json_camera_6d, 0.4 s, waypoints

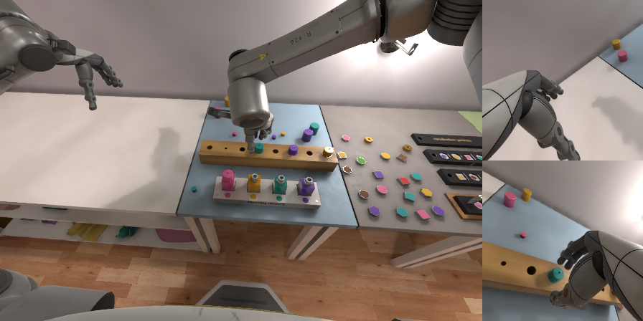R 43 -59 598, 0 64 77, 39 -71 59, 50, tips 13 18 134, 26 84 135, 6 84 135, -11 44 71. L -396 -197 557, 0 64 77, -7 77 -64, 104, tips 9 10 133, 25 -112 135, 6 -113 135, -11 -113 131. Base. Camera 538, 0 -64 -77
{"right": {"position": [0.043, -0.059, 0.598], "rotation": [-0.920, -0.300, 0.252, 0.392, -0.706, 0.590], "gripper": 0.050, "thumb": [0.013, 0.018, 0.134], "index": [0.026, 0.084, 0.135], "middle": [0.006, 0.084, 0.135], "ring": [-0.011, 0.044, 0.071]}, "left": {"position": [-0.396, -0.197, 0.557], "rotation": [0.997, 0.057, -0.048, -0.074, 0.766, -0.638], "gripper": 0.104, "thumb": [0.009, 0.010, 0.133], "index": [0.025, -0.112, 0.135], "middle": [0.006, -0.113, 0.135], "ring": [-0.011, -0.113, 0.131]}, "base": [0.000, 0.000, 0.000]}

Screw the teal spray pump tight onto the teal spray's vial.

{"right": {"position": [0.062, -0.069, 0.622], "rotation": [-1.000, 0.013, -0.015, -0.020, -0.770, 0.637], "gripper": 0.050, "thumb": [0.013, 0.017, 0.134], "index": [0.026, 0.083, 0.135], "middle": [0.006, 0.083, 0.135], "ring": [-0.011, 0.044, 0.071]}, "left": {"position": [-0.396, -0.197, 0.558], "rotation": [0.997, 0.058, -0.047, -0.074, 0.766, -0.638], "gripper": 0.104, "thumb": [0.009, 0.010, 0.133], "index": [0.025, -0.112, 0.135], "middle": [0.006, -0.113, 0.135], "ring": [-0.011, -0.113, 0.131]}, "base": [0.000, 0.000, 0.000]}
